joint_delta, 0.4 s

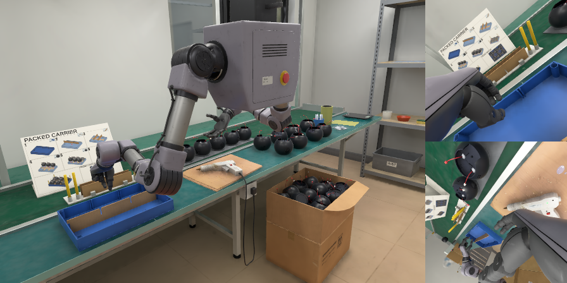R joints 16 25 95 90 -99 107, 477 -184 247, -6 98 18, 0 18 -98, 88, tips 15 -5 124, 25 98 125, 5 98 126, -15 98 122, -38 95 107. L joints -8 25 108 22 -56 5, 461 381 102, 8 -1 -100, -100 5 -8, 16, tips 15 -31 124, 22 -62 126, 5 -62 125, -11 -40 66, -27 -38 59. Torso joints 540. Base. Camera -640 746 605, 72 -62 -29, -66 -75 -4

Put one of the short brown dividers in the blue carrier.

R501500499500499500501t500500500i500500500m500500500r500500500l500501499 L687405328452449428500t500500500i500500500m500500500r500500500l500500500 B500500500
